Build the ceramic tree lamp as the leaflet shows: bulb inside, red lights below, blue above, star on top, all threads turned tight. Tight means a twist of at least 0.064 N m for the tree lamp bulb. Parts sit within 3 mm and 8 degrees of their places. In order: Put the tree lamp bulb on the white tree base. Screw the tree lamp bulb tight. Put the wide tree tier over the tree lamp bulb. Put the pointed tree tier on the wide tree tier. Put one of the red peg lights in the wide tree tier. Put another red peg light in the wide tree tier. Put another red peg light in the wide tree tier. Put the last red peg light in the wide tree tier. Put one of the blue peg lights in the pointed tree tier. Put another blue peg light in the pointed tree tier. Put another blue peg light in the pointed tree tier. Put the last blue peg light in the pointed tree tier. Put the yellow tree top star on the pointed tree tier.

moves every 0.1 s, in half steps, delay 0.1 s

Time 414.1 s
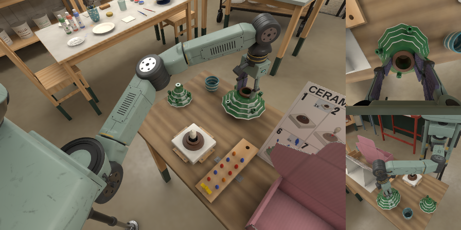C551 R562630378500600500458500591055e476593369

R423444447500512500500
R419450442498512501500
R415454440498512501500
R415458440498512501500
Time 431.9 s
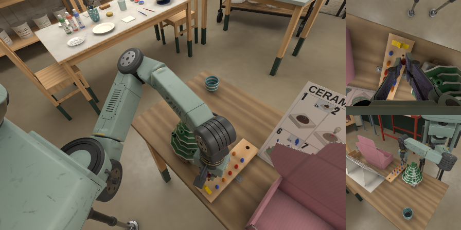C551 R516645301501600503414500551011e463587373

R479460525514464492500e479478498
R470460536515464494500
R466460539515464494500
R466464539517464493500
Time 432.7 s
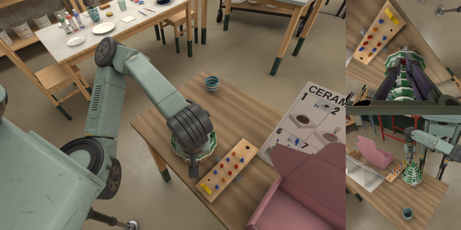C551 R506631313505597524400504505011e449575371

R495510513515466494500e513480488
R501510504510478497500e520492493
R501504502
hold
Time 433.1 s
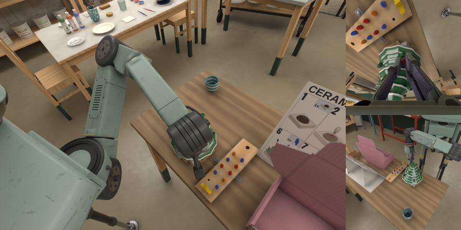C551 R504632316503594534402509483011e451574370

hold
hold
hold
R501508502
R502514503502500499500
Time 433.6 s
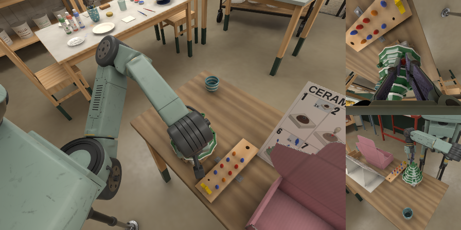C551 R504632317503594534402509484011e451574370

R502516506
R501514504
R501512504
R501510504
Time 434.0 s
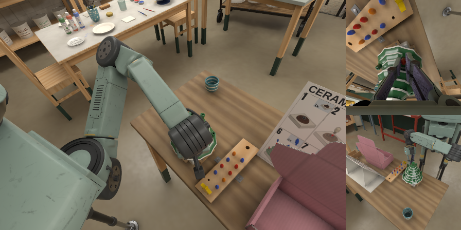C551 R504635317503594535402509484011e451575371

R500508503
R500506503
R500504500
hold
hold
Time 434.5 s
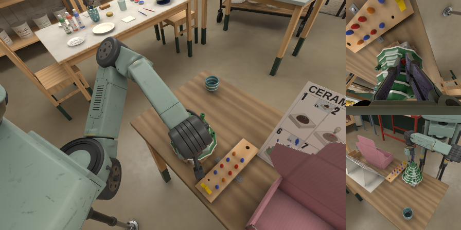C551 R504637318503594535402509484011e451575371

R500502500500500500505
hold
hold
hold
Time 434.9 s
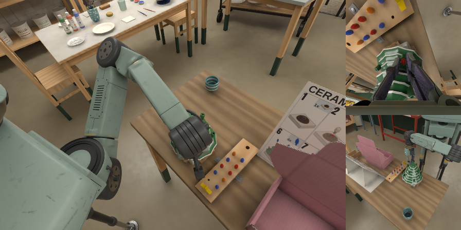C551 R504637318503594535402509484016e451575371

R500498500
R500492497
R500480493
R498464487
R503456483496494501503
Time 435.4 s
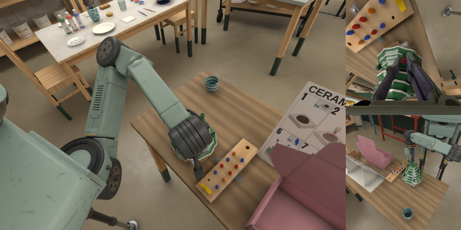C551 R504635317503594535402509484016e451575371

R513462483490482500500
R532482487485472496500e523508498
R556504489484470494500e547534508
R571522493485470496500e555536505
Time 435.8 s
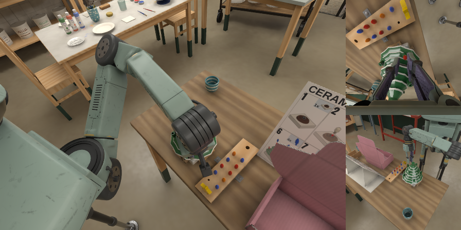C551 R507628314501596529404509472019e453573369

R575530495485470496500e547528501
R570534494484470494500
R563542495484470494500
R549548497484470494500
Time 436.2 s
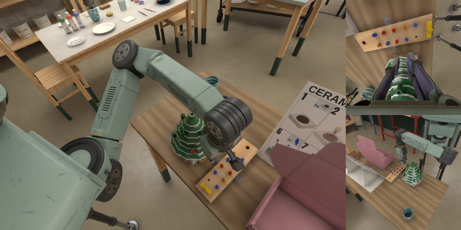C551 R522633313498598518413507451019e463579370

R530550498484470494500
R514546500484470494500
R504536499484470494500
R502522499488478494500
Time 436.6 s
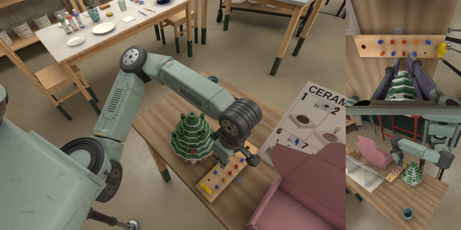C551 R529643312498600506426502433019e466585372

R500512500493488497500
hold
hold
hold
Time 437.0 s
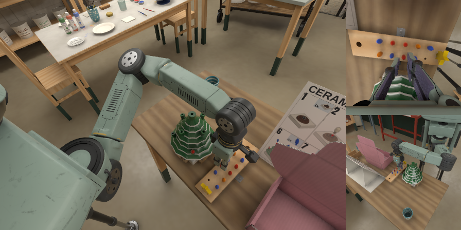C551 R529646312500600500433500426019e463588373

R499512498
R499526498
R500530500
R500526500
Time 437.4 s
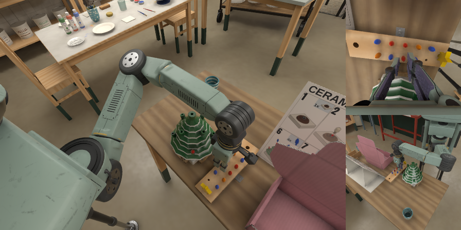C551 R529649312499600500433500426019e463589374

R500518500
R500512500500500497500
R500506500
hold
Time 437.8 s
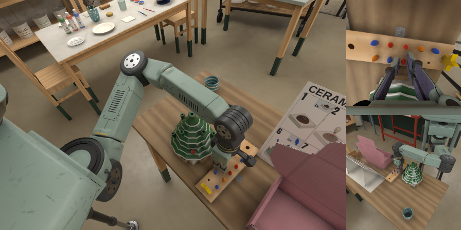C551 R529653312500600500433500426019e464591374

hold
R500500500500500500490
hold
hold
hold
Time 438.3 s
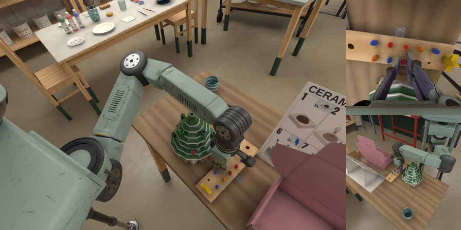C551 R529653312501600500433501426012e463591374

hold
R500500500500500500497
hold
hold
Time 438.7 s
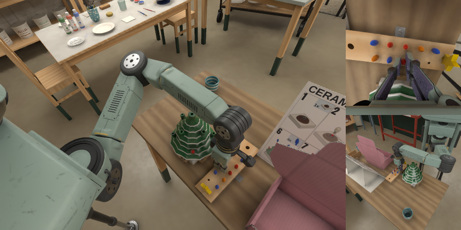C551 R529653312501600500433501426011e463591374

R500494500
R500486500
R500474500
R500464500501498502500
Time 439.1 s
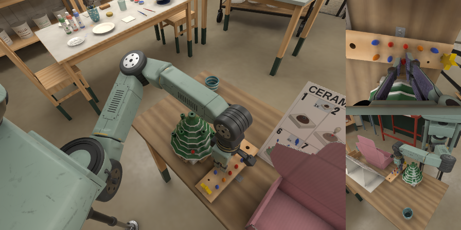C551 R529651312501600500433501426011e463590374

R500460503502486506500
R501462504505472511500
R500466520507464513500
R501466536508464511500
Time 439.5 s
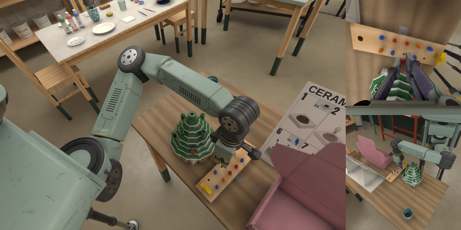C551 R529643313496600502443499418011e464585372

R502466550508464511500e495484493
R501466553508464514500e501504502
R501468556508464514500e501504502
R502470558509464513500e498490497
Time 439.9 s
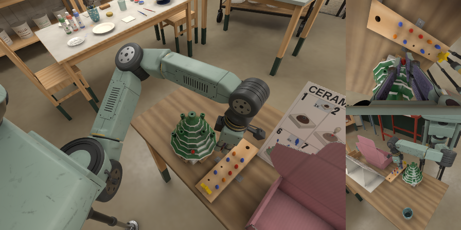C551 R529636323486599505466500406011e463582371

R500474554509464513500
R500476549508464511500
R497484541508464511500
R497492534509464513500
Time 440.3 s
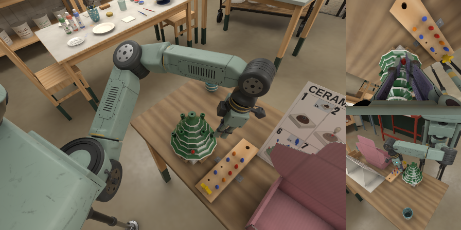C551 R529631334476597505492503400011e463579370

R494504519508466514500
R495512506508468511500
R496510501505478507500
hold
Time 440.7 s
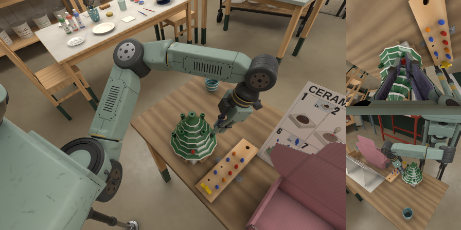C551 R528632337467594503515509402011e464577368

hold
hold
R498508501
R496514501
R494516502
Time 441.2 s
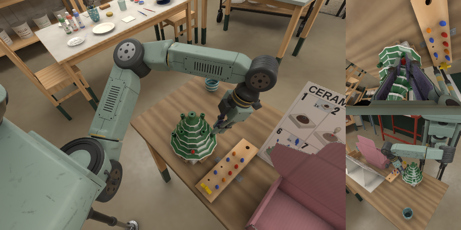C551 R528632337466594503517509402011e464577368

R496514501
R496512501
R496510501
R496508501
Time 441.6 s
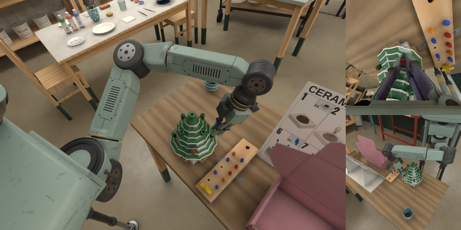C551 R527635337466594503517509402011e464578369

R497506500
hold
hold
R500502500498500501505
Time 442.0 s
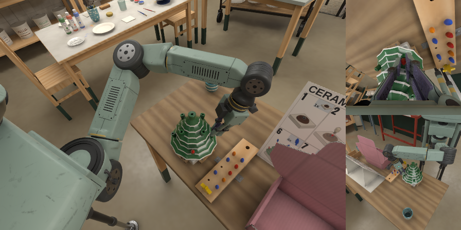C551 R527637337466594503517509402011e463578369

hold
hold
hold
R500496500
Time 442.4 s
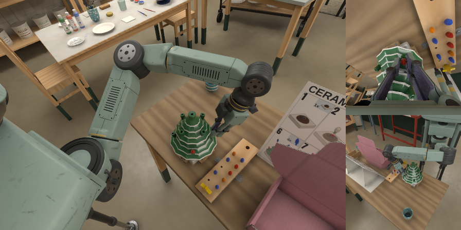C551 R527637337466594502517508402016e463579369

R503492500
R507480500
R513464498
R518452497500492500503
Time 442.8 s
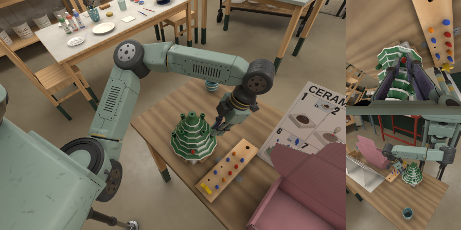C551 R527634337466594502517508402016e464578369

R518450494499480498500
R518462484496468498500
R521478468494464499500e513498493
R525502453494464499500e524522503
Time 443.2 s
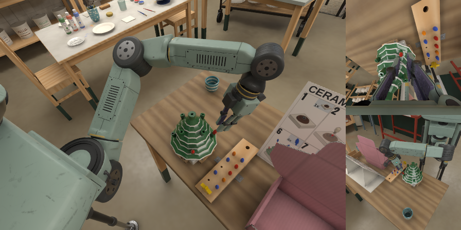C551 R531625335467594495532506406018e465574366

R528526446494466499500e525534507
R527544444493464497500
R527548444493464497500
R523550447496470498500
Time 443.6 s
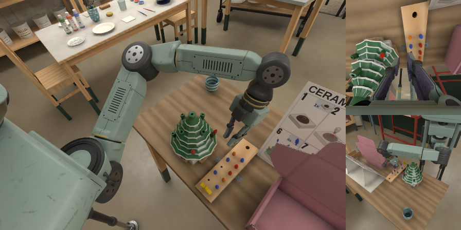C551 R537631324471594483555502417019e470579367

R523550449496482498500
R520546456499490498500
R517542466
R511536475
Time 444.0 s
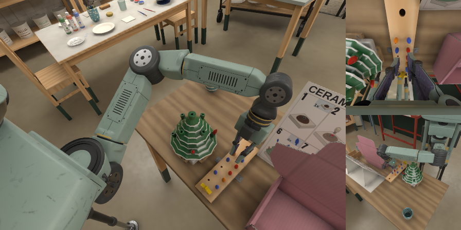C551 R541641314474594478565501424019e475582366

R506528488
R502518496
R500510500
hold
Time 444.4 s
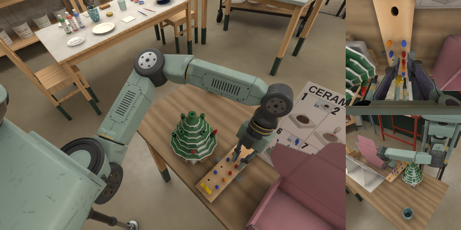C551 R542646312474594478565501424019e478585365

hold
hold
R500510500
R500520500
R500526500
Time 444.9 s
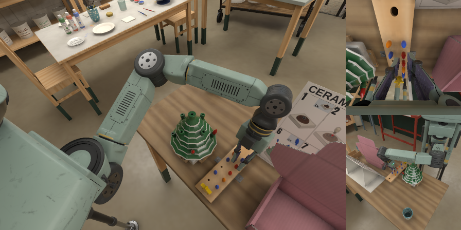C551 R542647312474594478565500424019e478585366

R500522500
R500518500
R500512500
hold
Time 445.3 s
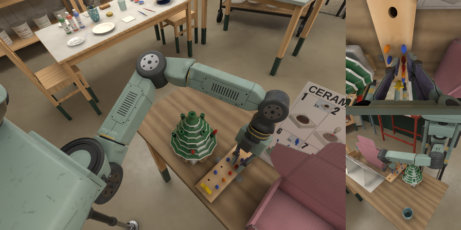C551 R542652312474594478565500424019e478587366

R500502500
R501500502500500500490
hold
R500500500
hold
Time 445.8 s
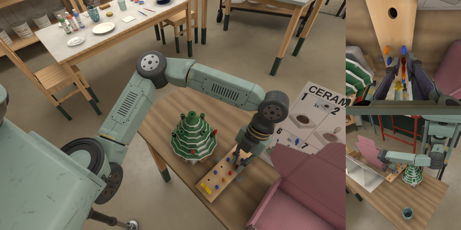C551 R543652312474594478565500424015e478588366

hold
hold
R500500500500500500497
R500500500500500500497
R500500500500500500497
R500500500500500500497
R500500500500500500497
R500500500500500500497
R500500500500500500497
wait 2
R500494500
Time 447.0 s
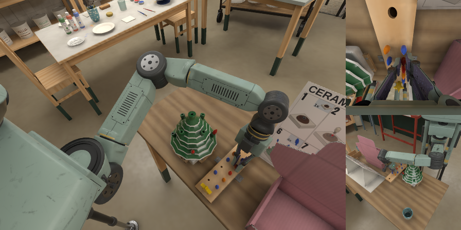C551 R542652312474594478565500424011e478588366

R500486500
R500474500
R498462501
R491450501e491490501
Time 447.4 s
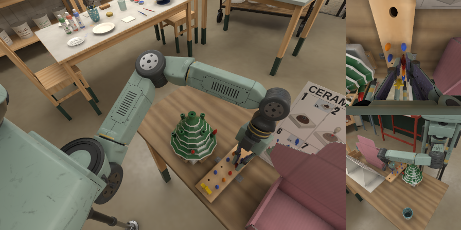C551 R542648312474594478565500424011e478587366

R480442500e485502510
R457436499e467496516
R437432501
R422432504
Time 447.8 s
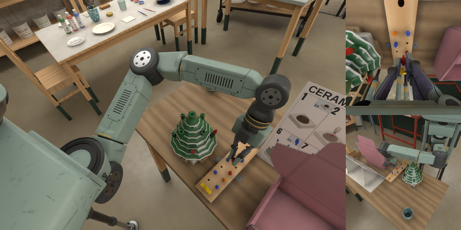C551 R538638312474594478565500424011e474585368

R417438510
R412446518
R410452525498498501500
R408460533495486496500
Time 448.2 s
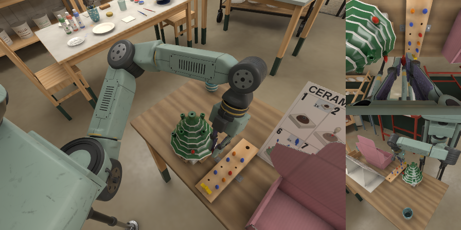C551 R519624314475594478565500424011e459579371

R409466538493474490500
R409472545492466489500
R412478548492464489500
R413488554491464487500e346548494
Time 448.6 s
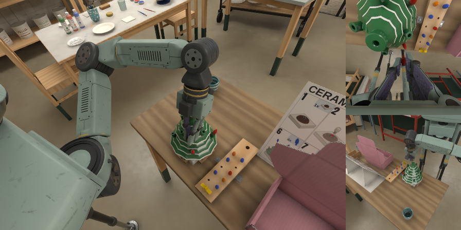C551 R500617323487595471578491438011e431579374

R418498561491464487500e349546478
R424516569491462487500e352552465
R440532567493464487500
R466552556493464487500
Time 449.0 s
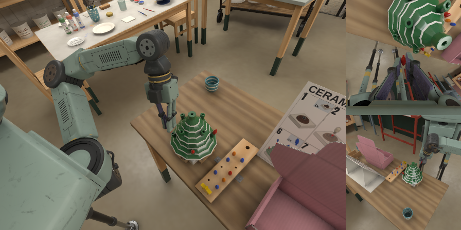C551 R484618335505593464590480461011e399588370

R488562538492464486500
R506558518492466486500
R512542506493468487500
R510522500497478492500
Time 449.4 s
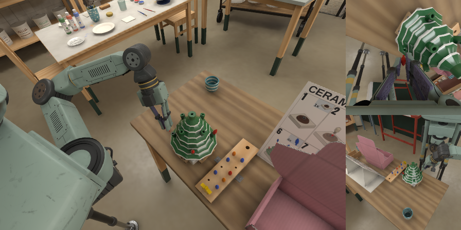C551 R482629342524590462594469486011e383601364

hold
R500500500502498499500
hold
R500502500
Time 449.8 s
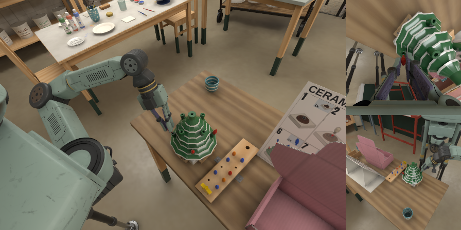C551 R483631342529589464594466492011e379604362

R503506500
R504512502
R506516501
R504516499
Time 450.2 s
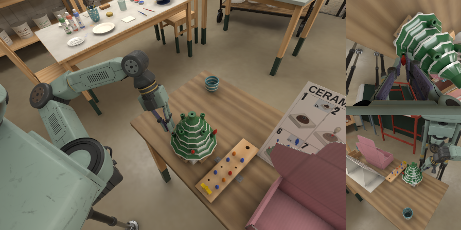C551 R484633342529589464594466492011e379604362

R504512499
R503510500
R503508500
R503506500
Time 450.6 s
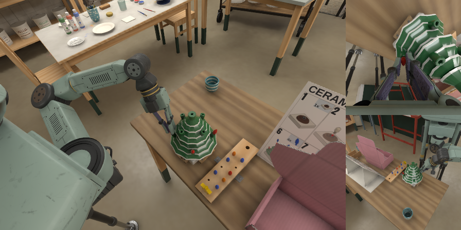C551 R485635342529589464594466492011e380605363

hold
hold
R500502500500500500504
hold
hold
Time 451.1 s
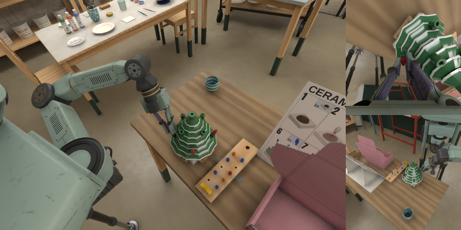C551 R485636342529589464594466492013e380605363

hold
R500496500
R497492500
R493480500
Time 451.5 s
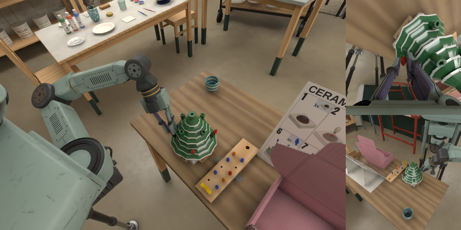C551 R485636342529589464594466492016e380605363

R486464500
R488450494500500500504
R494442482
R511442460
